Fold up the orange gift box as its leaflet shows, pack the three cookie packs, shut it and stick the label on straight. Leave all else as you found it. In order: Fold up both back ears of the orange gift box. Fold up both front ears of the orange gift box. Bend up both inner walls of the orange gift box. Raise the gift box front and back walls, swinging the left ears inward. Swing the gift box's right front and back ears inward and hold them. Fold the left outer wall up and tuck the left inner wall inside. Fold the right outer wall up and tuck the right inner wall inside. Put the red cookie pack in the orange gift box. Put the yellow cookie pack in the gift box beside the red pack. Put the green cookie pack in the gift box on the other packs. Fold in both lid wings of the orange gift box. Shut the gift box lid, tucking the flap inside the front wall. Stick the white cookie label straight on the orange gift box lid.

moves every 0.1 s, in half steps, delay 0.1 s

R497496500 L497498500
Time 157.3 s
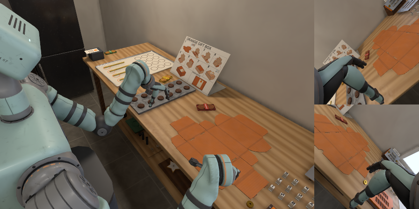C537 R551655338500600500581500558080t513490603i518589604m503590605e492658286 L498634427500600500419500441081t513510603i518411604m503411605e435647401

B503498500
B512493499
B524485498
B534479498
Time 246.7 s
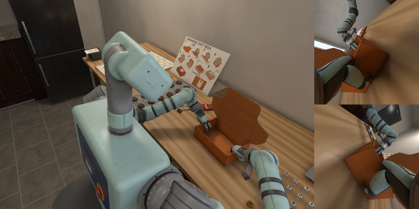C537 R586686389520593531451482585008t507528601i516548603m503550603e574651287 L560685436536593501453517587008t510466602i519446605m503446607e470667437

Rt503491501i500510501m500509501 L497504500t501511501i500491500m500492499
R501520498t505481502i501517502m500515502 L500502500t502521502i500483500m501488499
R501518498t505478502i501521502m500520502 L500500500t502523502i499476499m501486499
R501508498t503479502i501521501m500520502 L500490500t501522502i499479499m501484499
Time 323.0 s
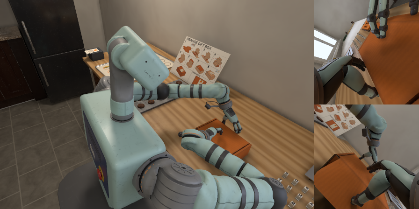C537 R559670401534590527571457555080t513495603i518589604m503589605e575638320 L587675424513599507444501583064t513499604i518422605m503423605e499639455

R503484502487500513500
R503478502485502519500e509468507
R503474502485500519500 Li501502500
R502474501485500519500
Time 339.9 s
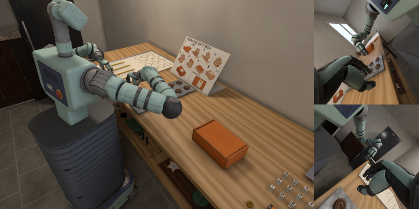C537 R453655502473593526434463566025t513521604i517558605m504558605e510627405 L412655536530593478424537553024t512479604i517442605m503442605e318644565

B502563523
B502560522
B502556521
B502552520
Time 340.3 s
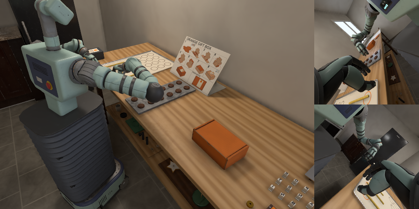C537 R428655525472593524430463561025t513521604i517558605m504558605e492627433 L386655556532593480420538547024t512479604i517442605m503442605e289644578

R501498496 B502548518
B501543516
B501538514
B501533512
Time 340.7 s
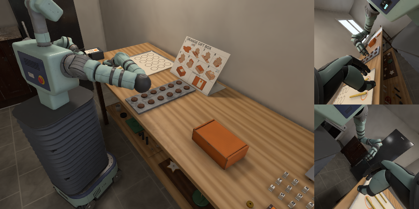C537 R409655541470593522427463557025t513521604i517558605m504558605e477627454 L365656569533593482418538543024t512479604i517442605m503442605e266644587

B501527510
B501522508
B501516506
B501510504
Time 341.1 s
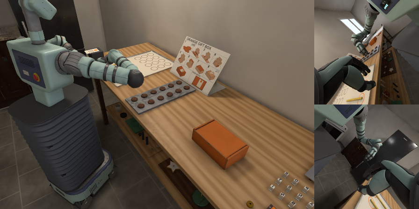C537 R398655549470593522425463555025t513521604i517558605m504558605e468627465 L353655576533593483417538541024t512479604i517442605m503442605e253644591

hold
hold
hold
hold
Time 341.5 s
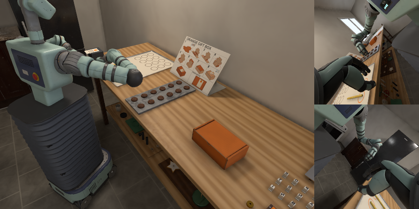C537 R397655550469593522425463554025t513521604i517558605m504558605e466627467 L352655577533593483416537540024t512479604i517442605m503442605e250644592

hold
hold
L485500532500488490500
L475502564502476481500
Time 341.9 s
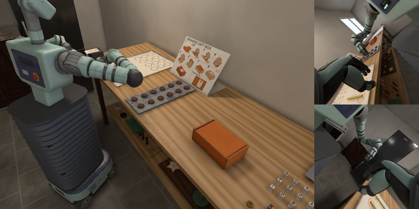C537 R397655550469593522425463554025t513521604i517558605m504558605e466627467 L352655578535592483417538539024t512479604i517442605m503442605e250644592

L469504575503470477500
L469506575503470477500
L469506575503470477500
L470508576503470477500
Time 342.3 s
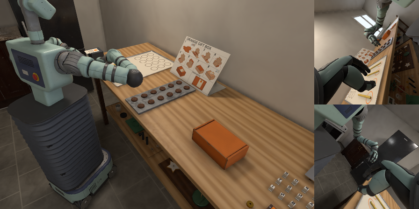C537 R397655550469593522425463554025t513521604i517558605m504558605e466627467 L346657595552585494418552522025t512479604i517442605m503442605e241649580

L472510577503470477500
L470510576503470477500
L469512575503470477500e520552455
L470512576503468477500e529552460
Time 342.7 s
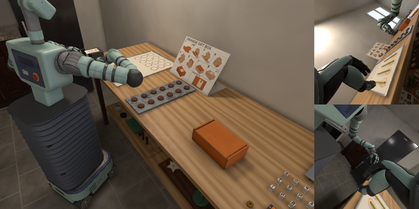C537 R397655550469593522425463554025t513521604i517558605m504558605e466627467 L341659612566575508425566505024t512479604i517442605m503442605e240658569

L472514574503468477500
L472516574502470478500
L473518576502470478500
L473518576503468477500
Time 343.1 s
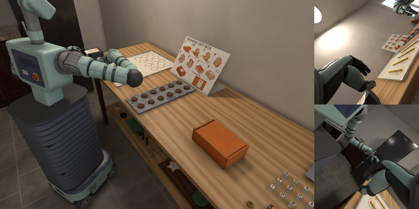C537 R397655550470593522425463554025t513521604i517558605m504558605e466627467 L335662630574562524438578491025t512479604i517442605m503442605e246669562

L473518576503468477500
L473520576503470477500
L474520574503470477500
L477520568503470480500
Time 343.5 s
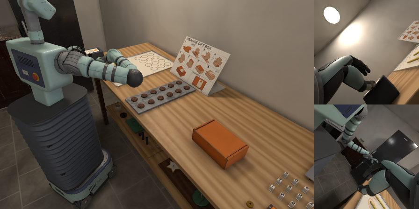C537 R397655550470593522425463554025t513521604i517558605m504558605e466627467 L329666647577548542456587480025t512479604i517442605m503442605e259677559

L485512542502480488500
hold
hold
hold
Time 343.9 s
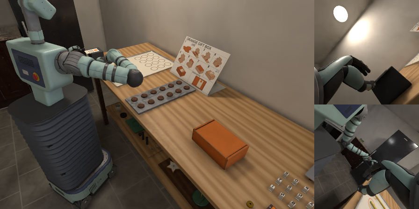C537 R397655550469593522425463554025t513521604i517558605m504558605e466627467 L327669655575542551465591476025t512479604i517442605m503442605e268680560

L523506516
L546514532
L543512529
L529504521500500500500
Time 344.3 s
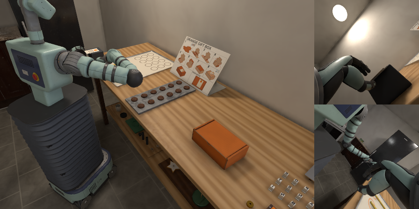C537 R397655550470593522425463554025t513521604i517558605m504558605e466627467 L333671660575542551465591476025t512479604i517442605m503442605e273680563

L520500513
L515498510
L509496505
hold
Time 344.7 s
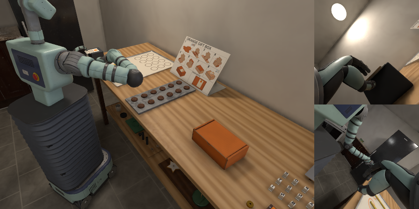C537 R397655550470593522425463554025t513521604i517558605m504558605e466627467 L338671663575542551465591476025t512479604i517442605m503442605e277680567

hold
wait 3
L497496498
hold
L497498500
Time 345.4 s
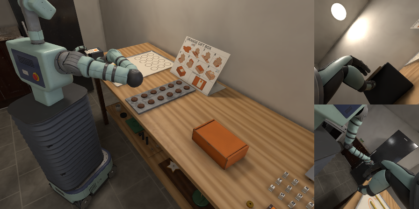C537 R397655550469593522425463554025t513521604i517558605m504558605e466627467 L338671663575542551465591476025t512479604i517442605m503442605e278680567

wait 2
L500496497t500498500i500502500m500502500
Lt500496500i500505500m500504500
Lt500496500
Lt500496500i500505500m500504500
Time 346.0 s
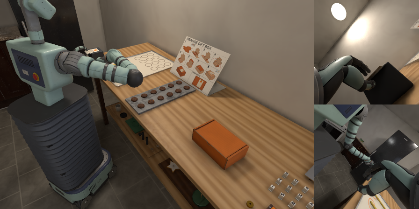C537 R397655550469593522425463554025t513521604i517558605m504558605e466627467 L338672663575542551465591476021t512478604i517444605m503443605e278680567

Lt500497500i500505500m500504500
Lt500497500i500505500m500504500
Lt500497500i500505500m500504500
Lt500496500i500505500m500504500
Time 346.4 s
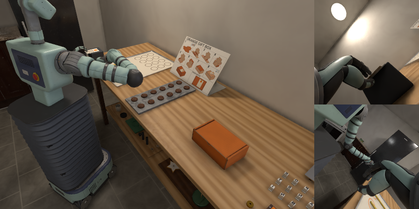C537 R397655550469593522425463554025t513521604i517558605m504558605e466627467 L338672663575542551465591476012t513474604i517450605m503448605e278680567

Li500505500m500504500
Lt500496500i500505500m500504500
Lt500496500i500501499m500505500
Lt500496500i500500499m500505500
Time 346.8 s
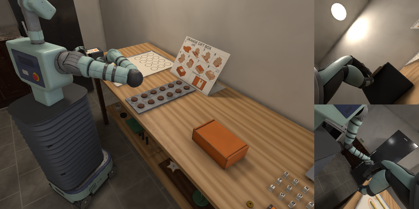C537 R397655550469593522425463554025t513521604i517558605m504558605e466627467 L338671663575542551465591476003t513470604i517455606m503453605e278679567

Lt500496500i500500499m500504500
Lt501494498i500508497m500501499
Lt501486494i499513495m500503497
Lt502480491i499516493m501506496
Lt502481491
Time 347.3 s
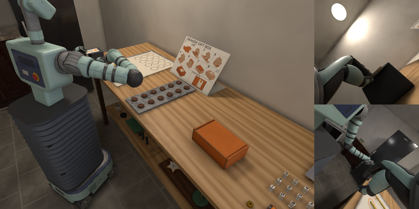C537 R397655550469593522425463554025t513521604i517558605m504558605e466627467 L338671663575542551465591476000t513467604i517458605m503456605e278679567

L498496499
L498482496
L497464495t502483492
L492450491
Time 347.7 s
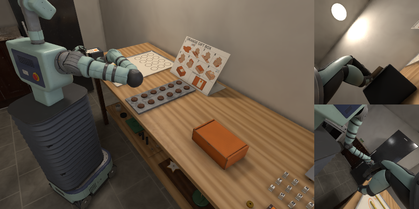C537 R397655550469593522425463554025t513521604i517558605m504558605e466627467 L338669663575542551465591476000t512465603i516458606m504457604e277679567

L484438485499500502500
L481430482
L482430481498500503500e437472512
L494438472499498504500e435470507
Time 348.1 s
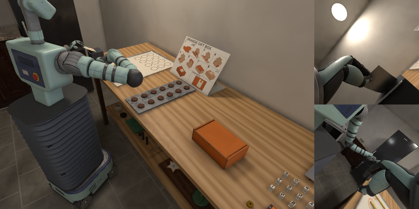C537 R397655550469593522425463554025t513521604i517558605m504558605e466627467 L334656660574544551464590475000t512465603i516458605m504457604e268677569

L508446458499496502500e440472498
L530458440500492500500e457486489
L551468423501490498500e521530463
L560476415501488498500e592570435
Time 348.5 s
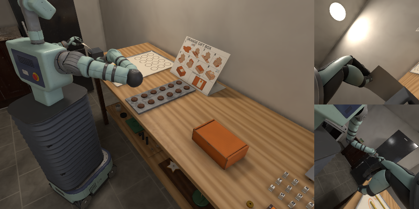C537 R397655550470593522425463554025t513521604i517558605m504558605e466627467 L338646649571546554463589473000t512465603i516458605m504457604e255671569

L561480416500484500500
L561486416500484500500e619552418
L559490416500484500500e595532419
L559494416500484500500e576518420
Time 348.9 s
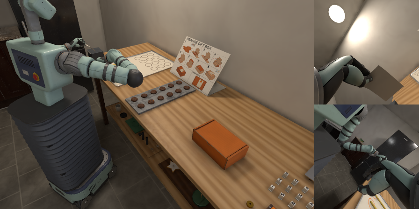C537 R397655550469593522425463554025t513521604i517558605m504558605e466627467 L352643631564545562468589469000t512465603i516458605m504457604e278685552

L559496416500486500500t503485493i500515493e566508417
L559500416502486501500e560500412
L555502421502488501500e550492414
L533500452500492500500e528492448
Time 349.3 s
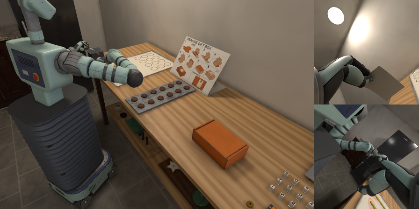C537 R397655550469593522425463554025t513521604i517558605m504558605e466627467 L364643613557545569471589465000t512465603i517459605m504456604e294687532

L510498485i499513494e508498486
Le498502503
hold
hold
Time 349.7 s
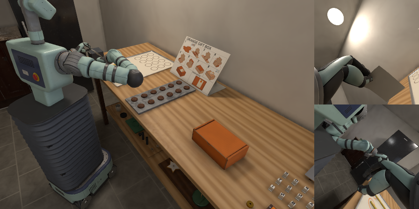C537 R397655550469593522425463554025t513521604i517558605m504558605e466627468 L367643609555545570472589464000t512465603i517458605m504456604e298686525

hold
Le487504513
hold
hold
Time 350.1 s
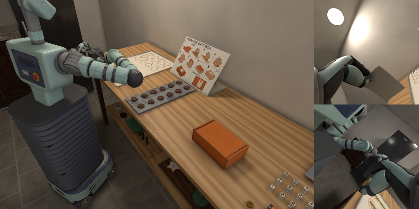C537 R397655550469593522425462554025t513521604i517558605m504558605e466627467 L368643609555545570472589465000t512465603i516458605m504456604e296686526

hold
hold
hold
B500499500
B499495498
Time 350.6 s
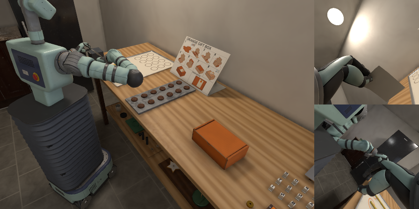C537 R397655550469593522425462554025t513521604i517558605m504558605e466627467 L367643609555545570472589464000t512465603i516458605m504456604e296686527

B498489496
B497483494
Lt504485494i500514494m500506497 B497478493
B496472491
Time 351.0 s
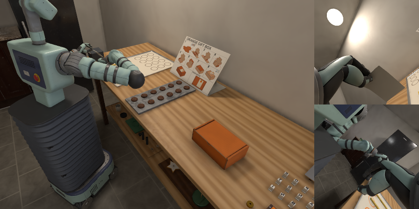C537 R402655546470593522426463555025t513521604i517558605m504558605e469627463 L373643605556545569472589465000t512465603i516458605m504456604e300686524

B494467489
B493463487
B493459485
L498496496t504483493i500512494 B493454484
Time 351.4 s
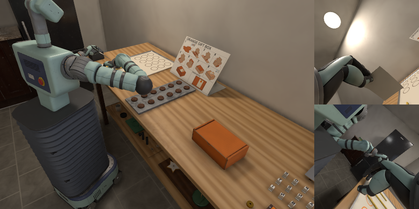C537 R415655533471593523428463558025t513521604i517558605m504558605e479627449 L388643594559545567470589466000t513466603i516459605m504457604e311686516

B492450483
B490446481
B490442480
Li499510496 B489439479
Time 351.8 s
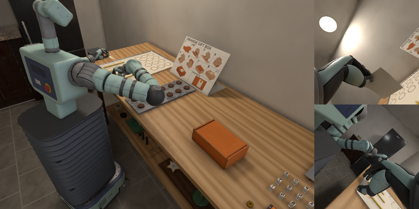C537 R435655514472593525431463562025t513521604i517558605m504558605e493627427 L411643576562545564469589467000t513467604i517460605m504457604e329686503

B489436478
B488434477
B488432477
B488430476
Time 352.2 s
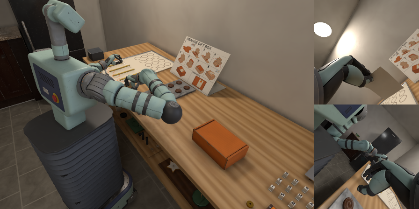C537 R458655487474593527435463566025t513521604i517558605m504558605e509627398 L438643551566545560466589470000t513466604i517459605m504457604e351686484

B487429475
B487429475
B487428475
B487428475
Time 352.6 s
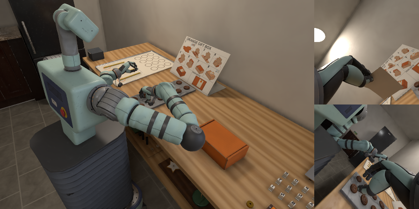C537 R481655457476593529441462571025t513521604i517558605m504558605e525627364 L466643521571545554464589472000t513466604i517459605m504457604e374686462

B487428476
B488430476
B488431476
B488432476
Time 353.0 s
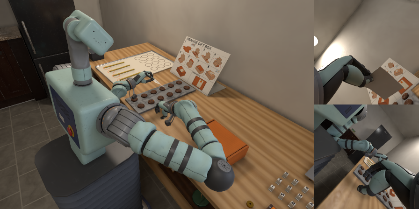C537 R501655424478593530446462575025t513521604i517558605m504558605e539627329 L492643490575545549462589475000t513466604i517459605m504457604e395686438

B488434477
B489437478
B489441480
B490443481
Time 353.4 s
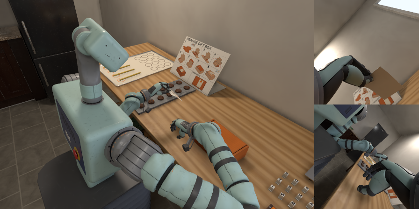C537 R518655394480593532452462579025t513521604i517558605m504558605e549627295 L513643459578545544461589478000t513466604i517459605m504457604e413686414

B491447482
B492451483
B492455484
B493459486
